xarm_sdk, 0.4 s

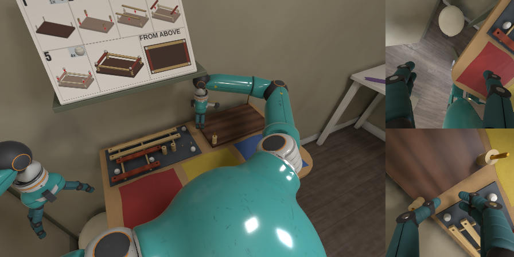R 505 -258 77, 1 1 -100, -76 65 0, 34, tips 0 -26 146, 12 25 146, -12 25 147. L 331 329 184, 0 -1 -100, 34 -94 1, 126, tips 0 75 145, 12 -74 147, -12 -74 147. Base. Camera -74 147 719, 61 -38 -69, -55 -84 -3
right.set_servo_cartesian([504.7, -258.1, 77.4, -179.8, 0.6, -130.5])
right.set_gripper_position(229)
right.move_thumb(0.0, -26.2, 145.7)
right.move_index(11.5, 24.6, 146.5)
right.move_middle(-11.5, 25.3, 146.7)
left.set_servo_cartesian([331.4, 329.5, 184.0, 179.6, -0.2, 19.9])
left.set_gripper_position(850)
left.move_thumb(0.0, 75.1, 145.4)
left.move_index(11.5, -74.1, 146.5)
left.move_middle(-11.5, -74.1, 146.5)
base.move(0.0, 0.0, 0.0)

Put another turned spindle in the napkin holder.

right.set_servo_cartesian([493.2, -204.0, 75.1, -179.7, 0.7, -116.2])
right.set_gripper_position(232)
right.move_thumb(0.0, -26.3, 145.7)
right.move_index(11.5, 24.5, 146.5)
right.move_middle(-11.5, 25.4, 146.6)
left.set_servo_cartesian([331.5, 329.5, 183.9, 179.6, -0.1, 19.9])
base.move(-0.2, 0.2, 0.0)
